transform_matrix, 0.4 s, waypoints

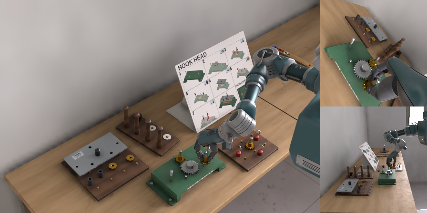R 400 93 98, -1 0 -100, 96 27 -1, 9, tips 15 34 125, 24 58 126, 6 59 125, -10 42 56, -22 42 51. Base. Camera -158 1095 1300, 47 -60 -65, -78 -62 2
matrix: -0.267 0.964 -0.008 0.400 0.964 0.267 0.004 0.093 0.006 -0.006 -1.000 0.098; gripper: 0.009; thumb: 0.015 0.034 0.125; index: 0.024 0.058 0.126; middle: 0.006 0.059 0.125; ring: -0.010 0.042 0.056; little: -0.022 0.042 0.051
base: 0.000 0.000 0.000

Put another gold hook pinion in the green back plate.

matrix: -0.261 0.965 0.002 0.403 0.965 0.261 0.000 0.096 0.000 0.002 -1.000 0.095; gripper: 0.000; thumb: 0.016 0.050 0.120; index: 0.022 0.050 0.123; middle: 0.006 0.052 0.122; ring: -0.011 0.042 0.056
